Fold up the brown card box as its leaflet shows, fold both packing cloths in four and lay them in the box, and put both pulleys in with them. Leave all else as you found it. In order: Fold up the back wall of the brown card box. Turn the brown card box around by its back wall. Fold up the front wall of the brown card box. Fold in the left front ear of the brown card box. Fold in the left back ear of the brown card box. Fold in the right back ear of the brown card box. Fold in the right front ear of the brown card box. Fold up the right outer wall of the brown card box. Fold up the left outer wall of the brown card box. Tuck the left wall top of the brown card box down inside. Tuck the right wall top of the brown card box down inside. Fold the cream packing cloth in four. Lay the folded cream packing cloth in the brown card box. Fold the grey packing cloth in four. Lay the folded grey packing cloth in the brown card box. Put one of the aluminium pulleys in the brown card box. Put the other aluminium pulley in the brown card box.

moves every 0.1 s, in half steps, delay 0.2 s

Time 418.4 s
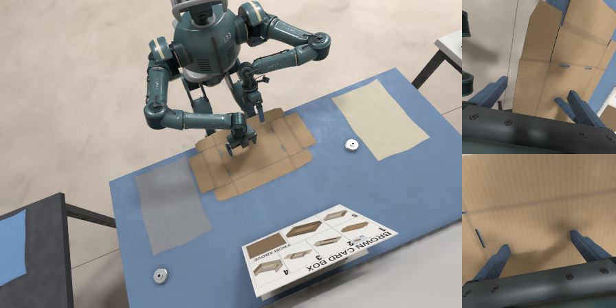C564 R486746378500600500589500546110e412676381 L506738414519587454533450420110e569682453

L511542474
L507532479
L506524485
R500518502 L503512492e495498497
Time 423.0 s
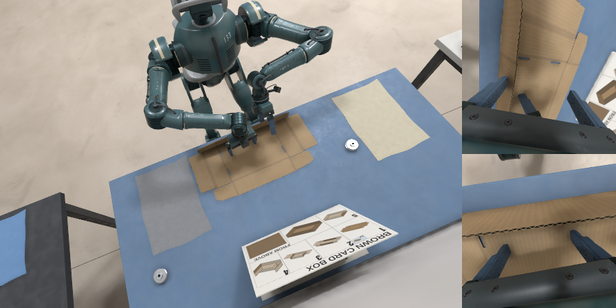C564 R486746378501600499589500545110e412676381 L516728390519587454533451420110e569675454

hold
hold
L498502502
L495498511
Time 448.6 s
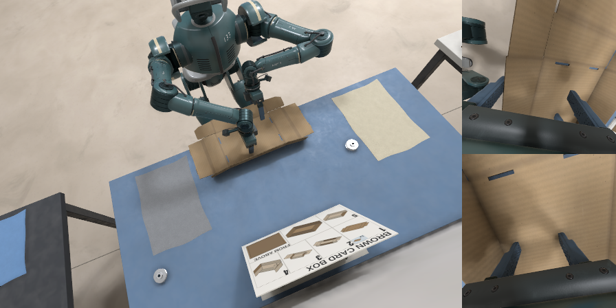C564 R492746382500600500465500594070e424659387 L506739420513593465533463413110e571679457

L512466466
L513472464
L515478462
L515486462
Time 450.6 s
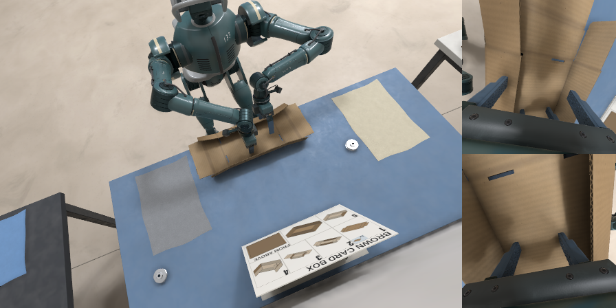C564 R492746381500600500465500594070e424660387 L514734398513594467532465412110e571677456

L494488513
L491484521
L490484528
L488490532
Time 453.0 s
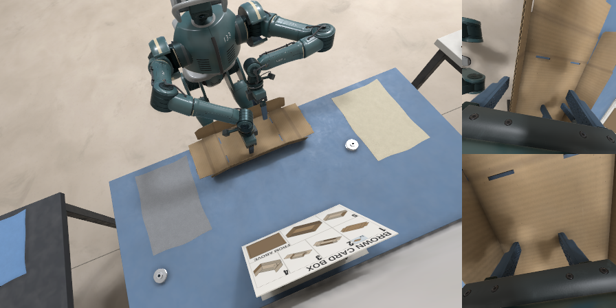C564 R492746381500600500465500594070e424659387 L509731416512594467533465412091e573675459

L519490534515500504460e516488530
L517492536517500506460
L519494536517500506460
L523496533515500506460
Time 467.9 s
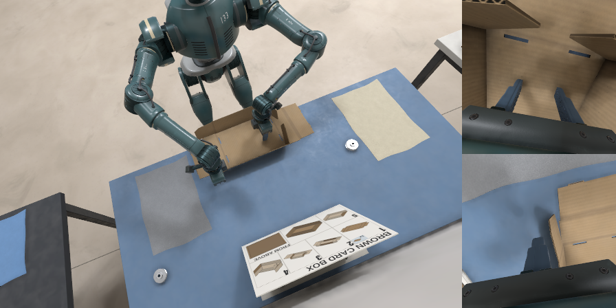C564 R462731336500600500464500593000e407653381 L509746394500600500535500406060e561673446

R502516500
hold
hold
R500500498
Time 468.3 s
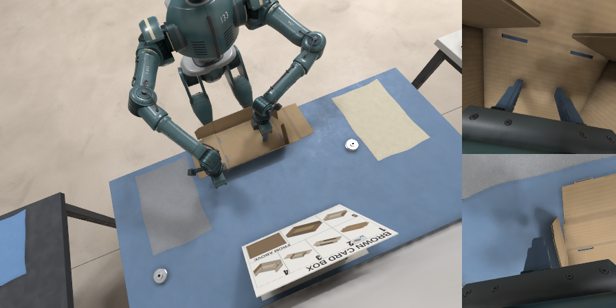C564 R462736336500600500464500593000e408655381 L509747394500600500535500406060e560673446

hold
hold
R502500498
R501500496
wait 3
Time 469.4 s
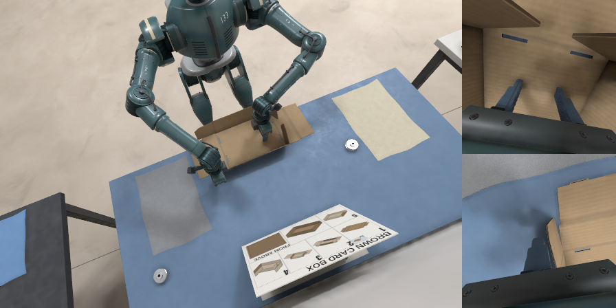C564 R460736342500600500465500594000e403652381 L509747394500600500535500406060e560673446

R489504552e464498503
R497502553e474502502
R511502553e494496501
R523500551
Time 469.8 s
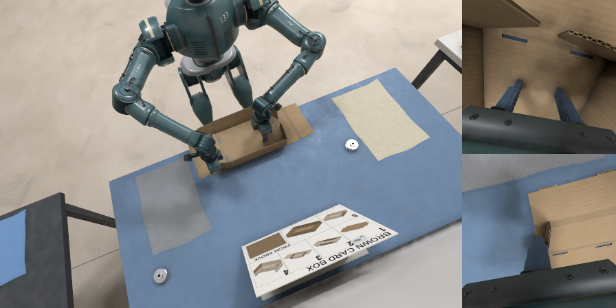C564 R457737354500600500465500594000e395650382 L509747394500600500535500406060e560673446

R536500546
R543500536
R546502524
R547502516
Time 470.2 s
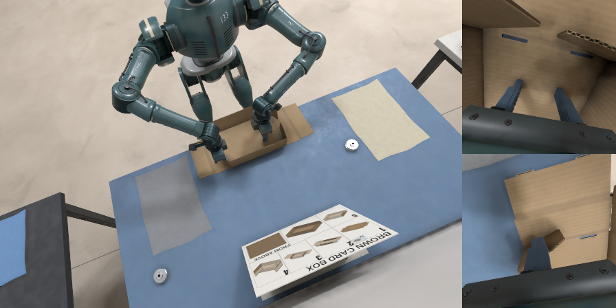C564 R465737365500600500465500594000e398648381 L509747394500600500535500406060e560673446

R549502505
R550500499
R545500490
R542502484
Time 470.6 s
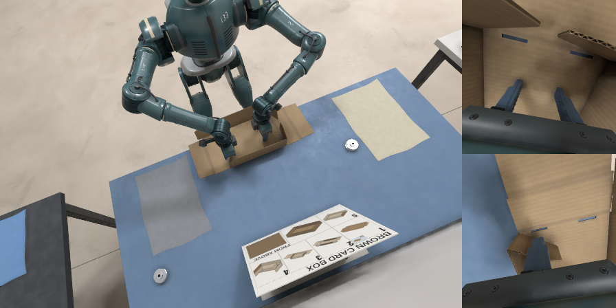C564 R474737366500600500465499594000e407650381 L509747394500600500535500406060e560673446

R536502481
R530502482
R520500483
R511500490
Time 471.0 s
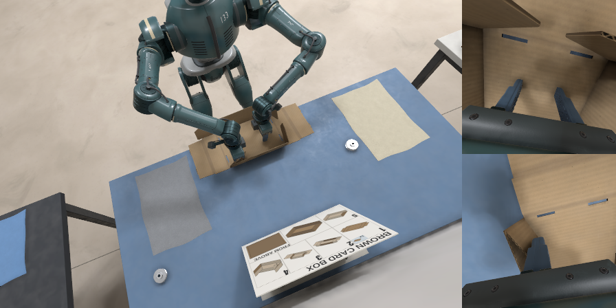C564 R481737363500600501465499594000e415652381 L509747394500600500535500406060e560673446

R500502500
R489502512
R472502518
R457502522
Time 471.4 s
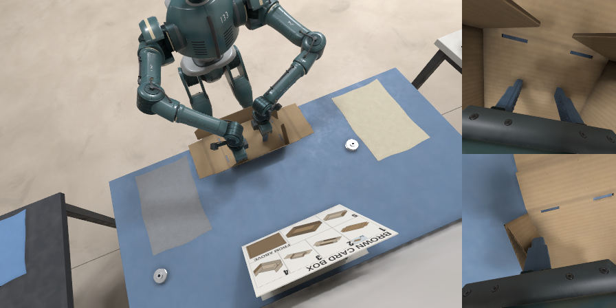C564 R481737363500600501465500594000e415652382 L509747394500600500535500406060e560673446

R444502516
R439502508
R441500496
R448502487
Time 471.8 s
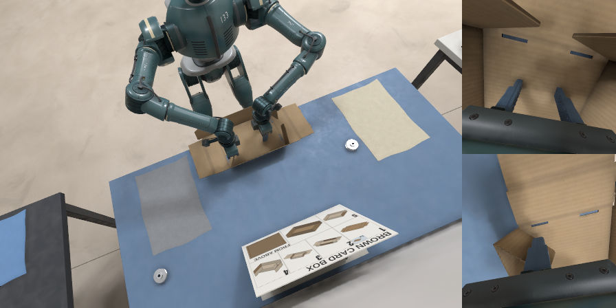C564 R470737366500600500465500594000e404649381 L509747394500600500535500406060e560673446

R455502478
R462502475
R472498486500496502500e478490505
R478496503500490502500
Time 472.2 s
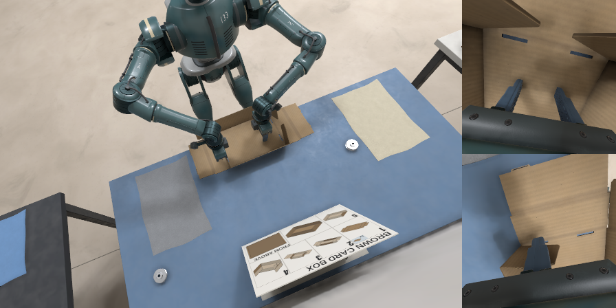C564 R460737362500600500465500594000e396649382 L509747394500600500535500406060e560673446

R476490515500484500500
R469488522500480500500
R465486527500474500500
R468486533500468502500
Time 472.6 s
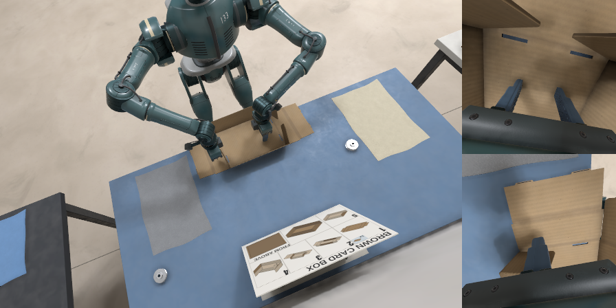C564 R455735365500600500455500590000e390647383 L509747394500600500535500406060e561673446

R474486534500466500500
R480486533502466500500
R482486533502466500500
R484486534500466502500
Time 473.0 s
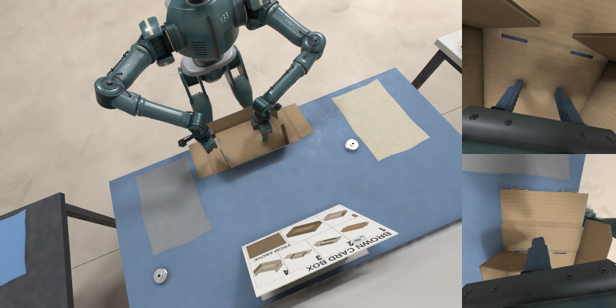C564 R449731373500600500433500574000e382645385 L509747394500600500535500406060e561673446

R484486534500466502500
R484486532500466500500
R482488533502466500500
R483488535502466500500e479490511
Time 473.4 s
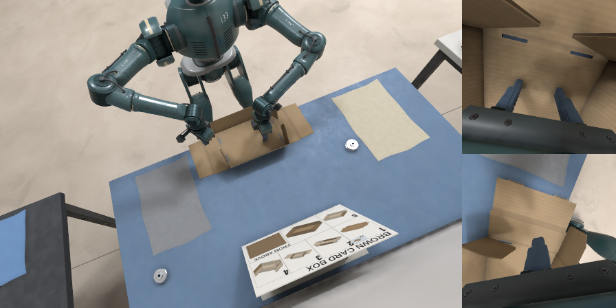C564 R446728380500600500419500558000e377643387 L509747394500600500535500406060e561673446

R484490534500466500500e481492511
R486494534500466500500e479508507
R487498536500466502500e476522503
R487500536500466502500e482512504
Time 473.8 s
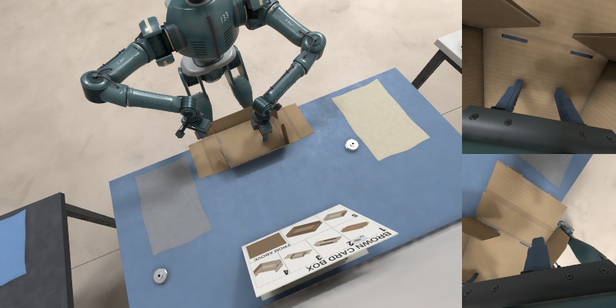C564 R442726387500600500407500536000e372643389 L509747394500600500535500406060e560673446

R487502536502466500500
R486502534502466500500
R486500534500466500500
R487502536500466500500
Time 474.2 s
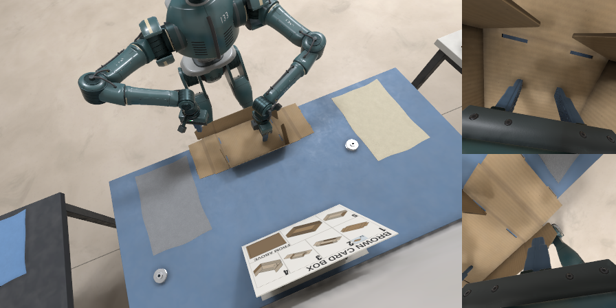C564 R439726395500600500401500512000e369645391 L509747394500600500535500406060e560673446

R488502534500466500500
R488506534502466502500
R489518536502466502500
R490530534500468500500
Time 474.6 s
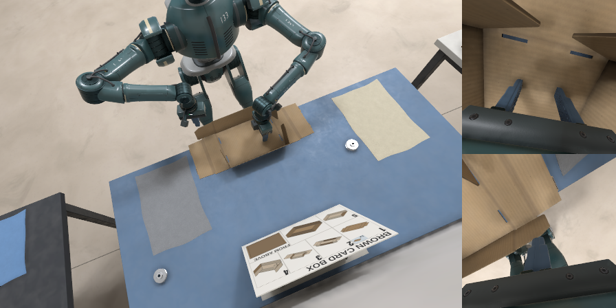C564 R436726402500600500401500486000e367646392 L509747394500600500535500406060e560673446

R493538523500474500500
R497540510500482500500e505534491
R500534502500488500500
R500526500
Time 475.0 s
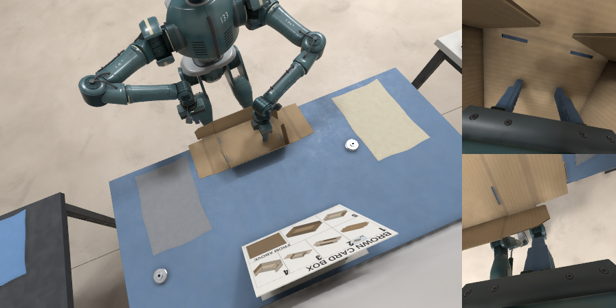C564 R435733408500600500405500468000e368650390 L509747394500600500535500406060e560673446

R500514500500498500500
hold
hold
R512500482
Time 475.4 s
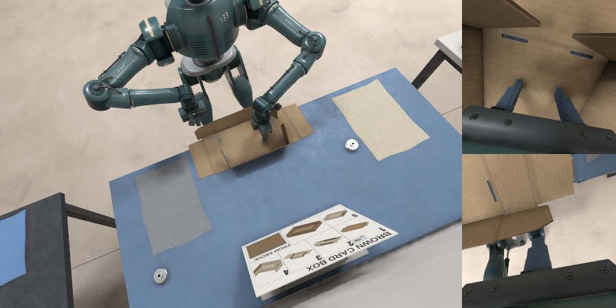C564 R435736408500600500406500465000e368653389 L509747394500600500535500406060e560673446

R521500465
R518502457
R511502460
R510502456
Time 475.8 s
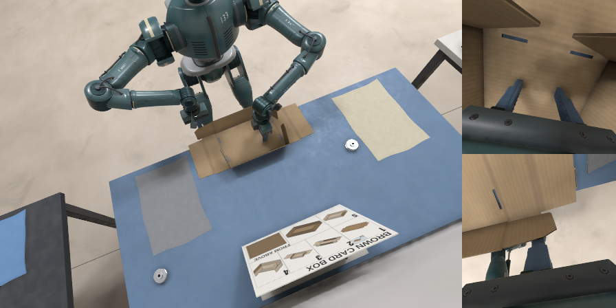C564 R438736402500600500406500465000e370652388 L509747394500600500535500406060e560673446

R518500451
R526502450
R534502455e532494486
R546502464e544492482
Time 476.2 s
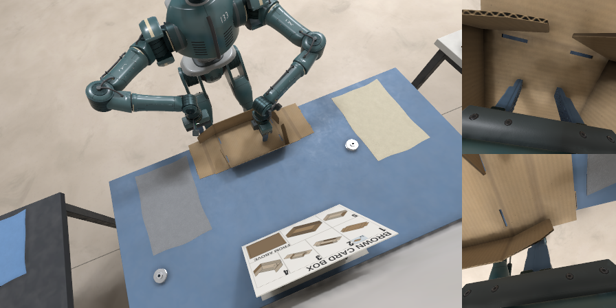C564 R441736393500600500406500465000e372653387 L509747394500600500535500406060e560673446

R555500472
R557500486
R556500496
R553500507
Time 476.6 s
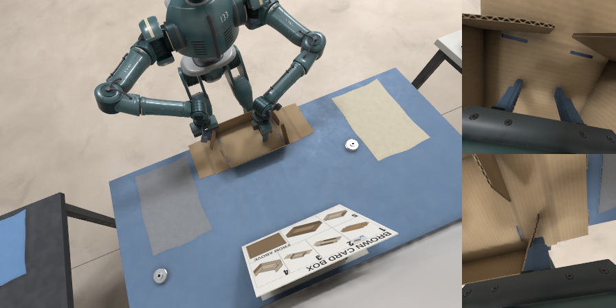C564 R451737388500600500406500465000e383652384 L509747394500600500535500406060e560673446

R547502516
R540502525
R535500532
R529500536e536494497
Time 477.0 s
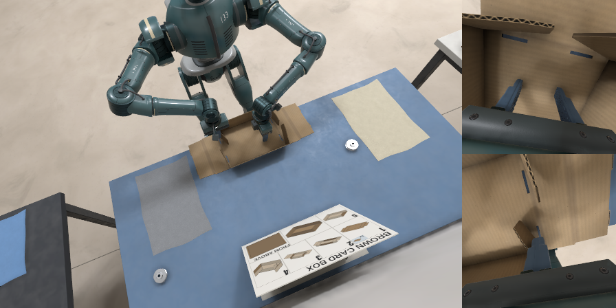C564 R461737391499600500406500465000e393652381 L509747394500600500535500406060e560673446

R523502537
R515502536
R509502533
R505500524
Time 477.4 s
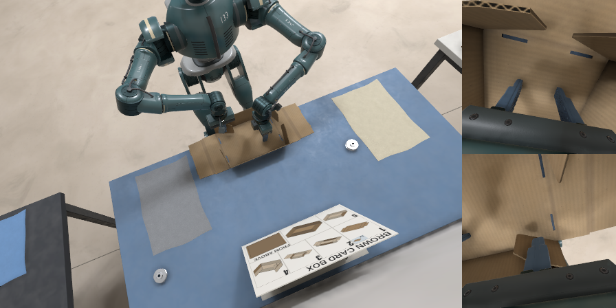C564 R466737399500600500406500465000e400652381 L509747394500600500535500406060e560673446

R504500514
R504500497
R502502482
R493502463
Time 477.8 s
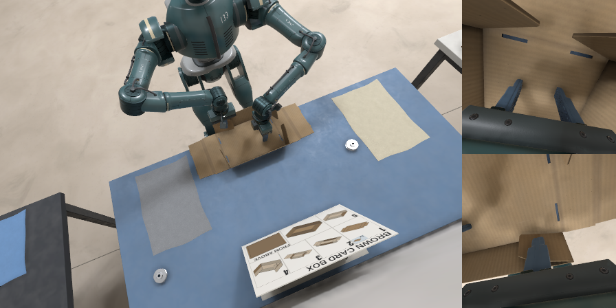C564 R467736402500600500406500465000e401652381 L509747394500600500535500406060e560673446

R481502450
R470500445
R461500449
R454502462
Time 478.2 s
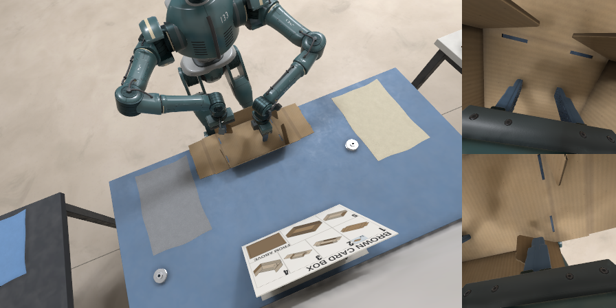C564 R464736393500600500406500465000e395652381 L509747394500600500535500406060e560673446

R452502474
R451502484e451496511
R459500493e461492511
R473502498
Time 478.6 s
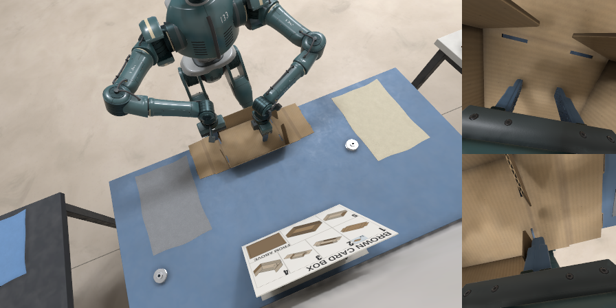C564 R453736387500600500406500465000e385652383 L509747394500600500535500406060e560673446

hold
hold
R500500500
hold
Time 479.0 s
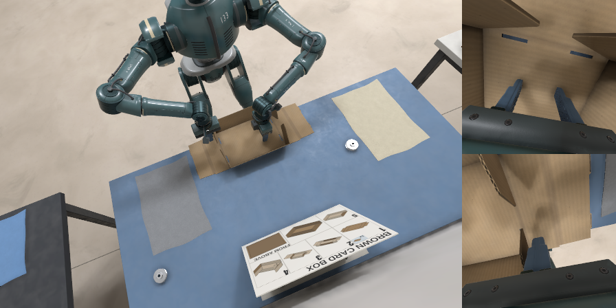C564 R450737387500600500406500465000e382652384 L509747394500600500535500406060e560673446

Re486526500
Re480554501
Re478566501
Re480566505 Le498504498
Re487564508
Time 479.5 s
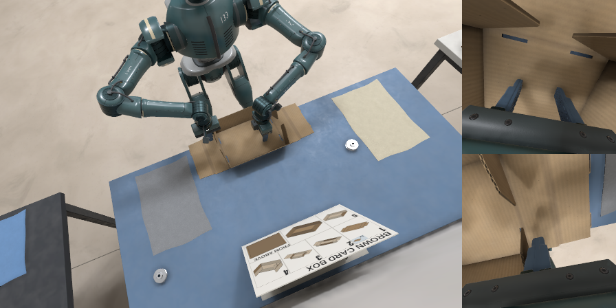C564 R450736387500600500406500465000e378660384 L509747394500600500535500406060e560673446

Re489566510
R502502500e491558509
Re493560511
Re496562515
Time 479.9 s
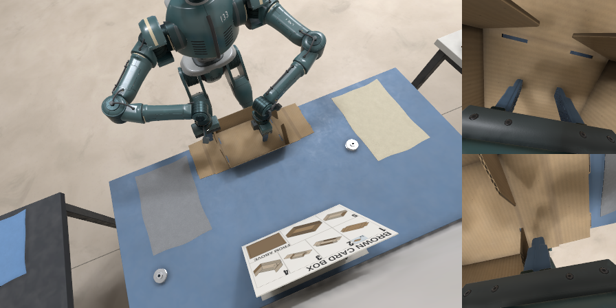C564 R450736387500600500406500465000e376674386 L509747394500600500535500406060e560673445

R500502500502500500500e498566518
Re503564520
Re507562519
Re511560521
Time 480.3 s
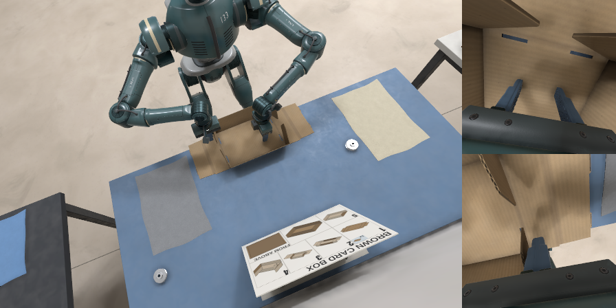C564 R450736387500600501406500465000e375687390 L509747394500600500535500406060e560673445

Re513562524
Re518564528
Re522564529
R500502500e524560531
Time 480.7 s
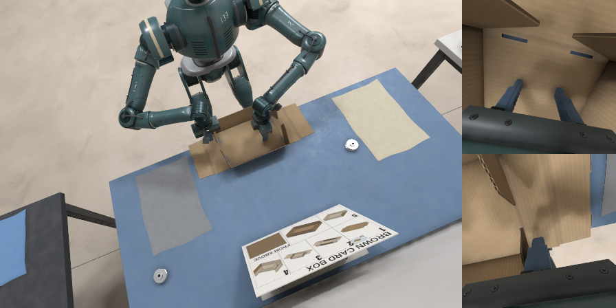C564 R450736387500600501406500465000e378700395 L509747394500600500535500406060e560673445

R494502503500500498500e505536525
R485500506501500496500e480506513
R473500510501500492500e451482509
R466500515502500488500e431468511
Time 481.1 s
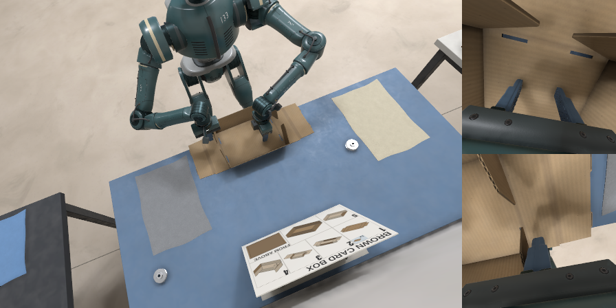C564 R450736387501600501406502465000e379707400 L509747394500600500535500406060e560673445

R468500518502506484500e424464518
R474502520502514482500e429470526
R485504520501520480500
R489504520501522480500
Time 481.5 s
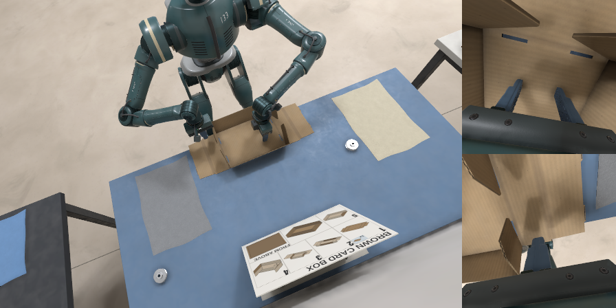C564 R443736391511599501406511468000e364701403 L509747394500600500535500406060e560673445

R490504517501524480500
R492504517502526482500e455492538
R492504517502526482500e455492540
R492504515502526482500
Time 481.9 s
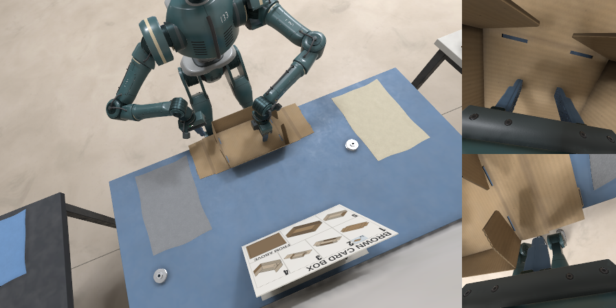C564 R440737395526597499405525484000e353699411 L509747394500600500535500406060e560673445

R492506513499526480500
R492510513499524480500
R493516509499522478500
R495522505499522478500
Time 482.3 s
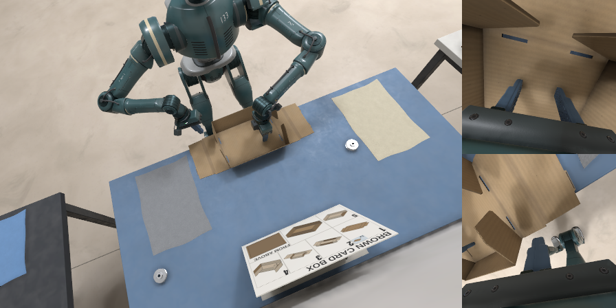C564 R439738398538592493408538502000e344693419 L509747394500600500535500406060e560673445

R496526501497522476500
R496526501497522476500
R496524501497522476500
R496524501499520476500
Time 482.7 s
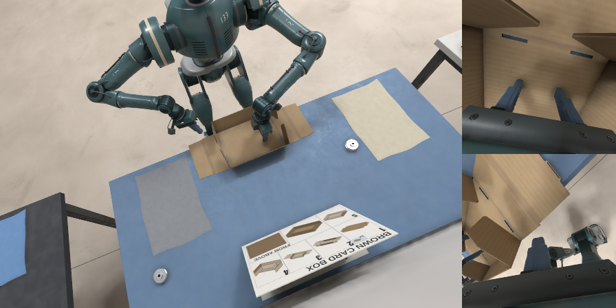C564 R438742400551584484417553516000e337685426 L509747394500600500535500406060e560673445

R494526501499520476500
R496526501497520478500
R509530491498516484500e500550542
R526536480e517582534
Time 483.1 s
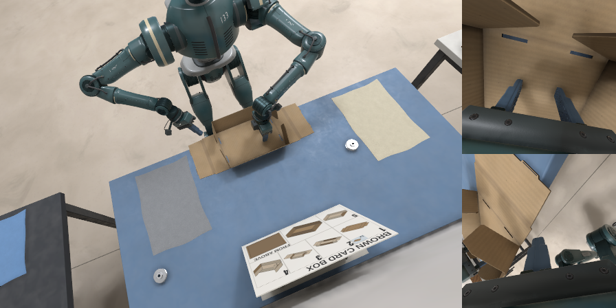C564 R437747400562574475430567527000e334682431 L509747394500600500535500406060e560673445

R533538475e528582514
R535534477e530566500
R528526482
R520520487
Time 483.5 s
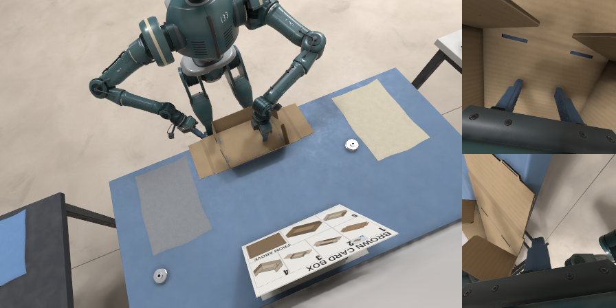C564 R442755396564571471436571530000e338697435 L509747394500600500535500406060e560673445

R511508492
R504498497
R497488496
R491482495
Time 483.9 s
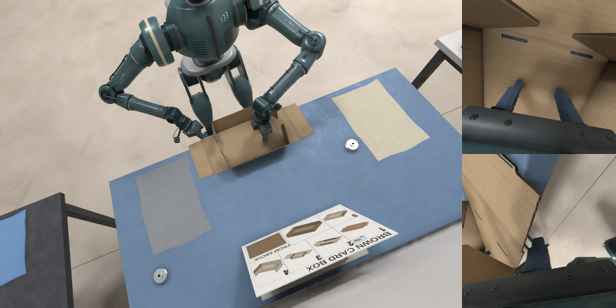C564 R445757394564571471435570529000e341702434 L509747394500600500535500406060e560673445

R489476495
R491472493 L500514500500500500500
R495466491
R498462488
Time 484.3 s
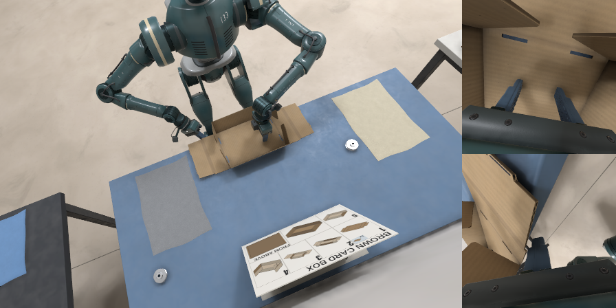C564 R443753393564571471435570530000e339697433 L509747394500600500536500407060e560673445

R501462480
R505462475500500498500
R513460476
R523454479
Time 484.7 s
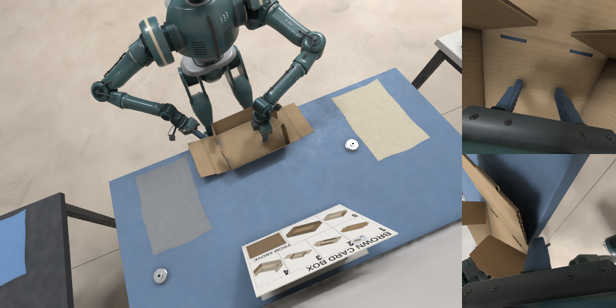C564 R443745390564571471435570530000e338693430 L509747393500600500536500407059e560673445

R529460488e517516479
R528468498
R527476504
R525480507
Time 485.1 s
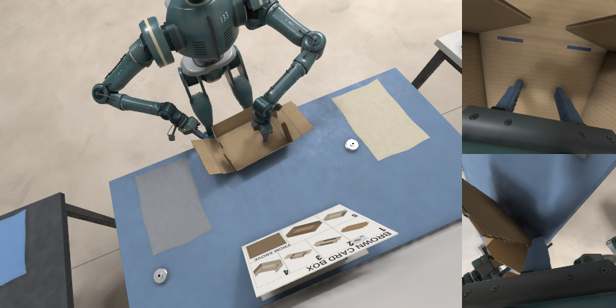C564 R447738388564571471435570530000e341695426 L509746393500600499536499407059e561673445

R523484505
R521488503
R518492502
R514494502
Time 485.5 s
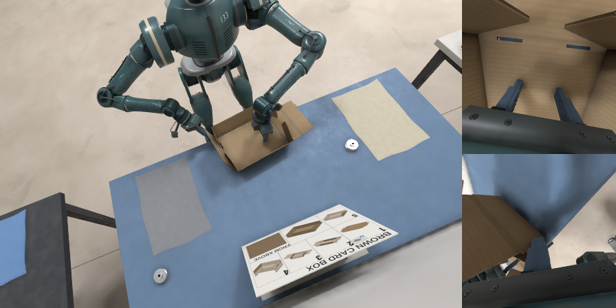C564 R451735389563572471435570530000e344700425 L510746393500600499536499407059e561673446

R510496501
R508496499 L497520510
hold
hold
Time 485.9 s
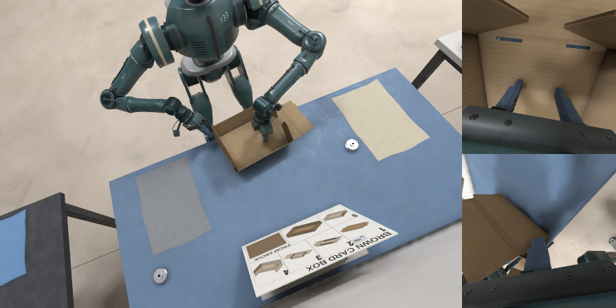C564 R453735390564572471435570530000e345701425 L510746393500600499536499407059e561673446

R499498496
R491502493
R485506492
R481514493
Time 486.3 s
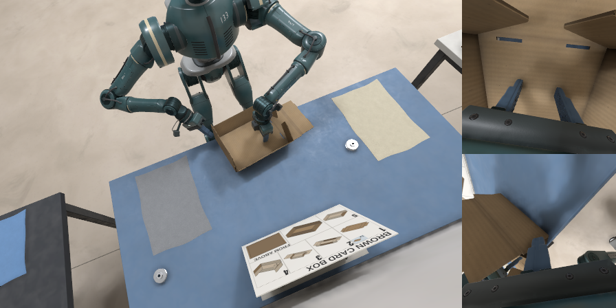C564 R452735389564571471435570529000e344700425 L509747394500600500536500407059e561673446

R479520493
R479524493
R478528499
R476530503500500502500
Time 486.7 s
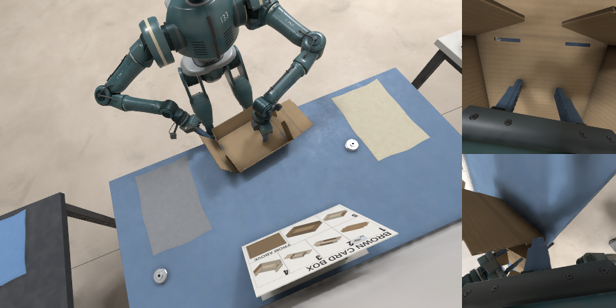C564 R447738388564571471436571529000e341695427 L509747394500600500536500407059e560673445

R478520513506500513500
R479506523511500525500
R482498531514502530500
R486498532516504530500
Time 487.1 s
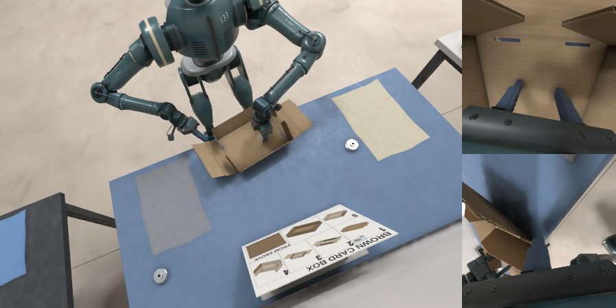C564 R443742390558577474430564532000e339693427 L509747394500600500536500407059e560673445

R490494530516506530500
R493492525514504530500
R498490518514504530500
R500488514516504530500
